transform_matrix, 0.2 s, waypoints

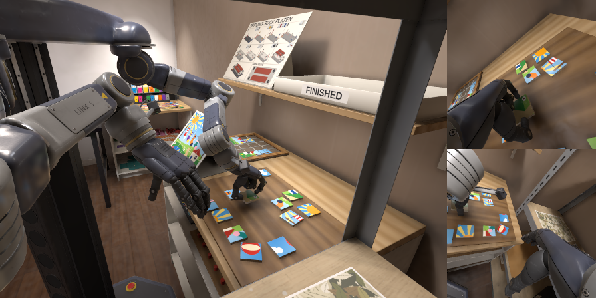R 343 -81 174, 0 0 -100, 100 0 0, 96, tips 15 -12 123, 21 106 124, 4 106 125, -13 107 122, -28 104 102. L 456 175 34, 0 0 -100, -70 -71 0, 28, tips 17 -18 107, 16 -77 108, 6 -44 66, -10 -41 58, -21 -40 53. Base. Camera 535 -444 458, -23 89 -39, 97 26 1
right matrix: 0.000 1.000 -0.003 0.343 1.000 0.000 0.001 -0.081 0.001 -0.003 -1.000 0.174; gripper: 0.096; thumb: 0.015 -0.012 0.123; index: 0.021 0.106 0.124; middle: 0.004 0.106 0.125; ring: -0.013 0.107 0.122; little: -0.028 0.104 0.102
left matrix: 0.714 -0.700 -0.004 0.456 -0.700 -0.714 -0.003 0.175 -0.001 0.005 -1.000 0.034; gripper: 0.028; thumb: 0.017 -0.018 0.107; index: 0.016 -0.077 0.108; middle: 0.006 -0.044 0.066; ring: -0.010 -0.041 0.058; little: -0.021 -0.040 0.053
base: 0.000 0.000 0.000

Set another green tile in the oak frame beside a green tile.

right matrix: 0.000 1.000 -0.002 0.343 1.000 0.000 0.001 -0.081 0.001 -0.002 -1.000 0.174
left matrix: 0.835 -0.549 -0.004 0.451 -0.549 -0.835 -0.003 0.226 -0.002 0.005 -1.000 0.035; gripper: 0.013; thumb: 0.016 -0.022 0.106; index: 0.017 -0.072 0.106; middle: 0.006 -0.043 0.065; ring: -0.010 -0.042 0.058
